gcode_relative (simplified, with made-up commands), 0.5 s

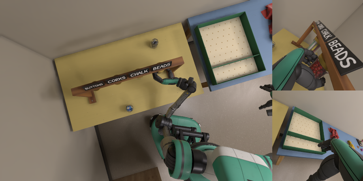R 446 -220 352, 0 0 -100, 100 0 0, 96, tips 15 -12 123, 21 106 124, 4 106 125, -13 107 122, -28 104 102. L 543 359 287, 77 62 -17, 62 -78 -1, 48, tips 15 -17 124, 21 -79 125, 4 -80 126, -12 -80 122, -27 -75 109. Base. Camera 327 463 1247, 7 2 -100, 14 -99 -1

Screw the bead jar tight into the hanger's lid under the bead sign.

T2 G91 G1 X-1.8 Y-1.1 Z-12.2 A0.0 B0.0 C0.0 S54.7
T2 M100 (thumb) -0.9 21.0 3.6
T2 M100 (index) 0.6 -13.5 1.6
T2 M100 (middle) -0.2 -11.4 1.9
T2 M100 (ring) -0.1 -6.0 0.3
T2 M100 (little) -0.4 -6.0 0.0
